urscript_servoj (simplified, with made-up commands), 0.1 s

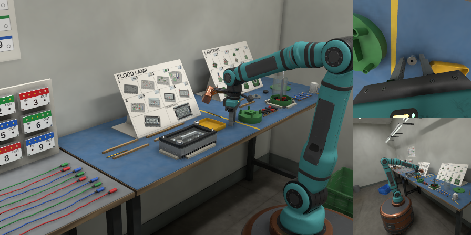R joints 11 -12 127 0 65 -31, 492 -84 14, 0 0 -100, -35 94 0, 38. Base. Camera -512 1446 730, 62 -70 -36, -75 -66 1
servoj([0.1929, -0.2059, 2.2167, 0.0005, 1.1334, -0.5468])
rq_move(168)
set_base([0.000, 0.000, 0.0000])

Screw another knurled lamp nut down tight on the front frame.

servoj([0.1915, -0.2054, 2.2164, 0.0005, 1.1342, -0.5454])
rq_move(255)
set_base([0.000, 0.000, 0.0002])
